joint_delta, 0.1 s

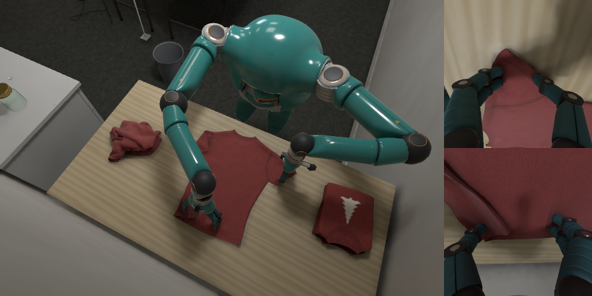R joints 118 29 -74 56 79 -82 -38, 678 -3 19, 23 0 -97, -2 100 0, 109, tips 0 -63 146, 12 64 146, -12 62 147. L joints 112 85 -79 136 -85 80 76, 382 213 18, 0 0 -100, 100 -2 0, 50, tips 0 34 145, 12 -33 147, -12 -33 147. Torso joints 327. Base. Camera 818 139 950, -41 -18 -90, -43 90 1

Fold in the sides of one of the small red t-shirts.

R501491498479497505482499t500500500i500497501m500500500 L499500499500498499500502t500501500i500498500m500499500 B500500500
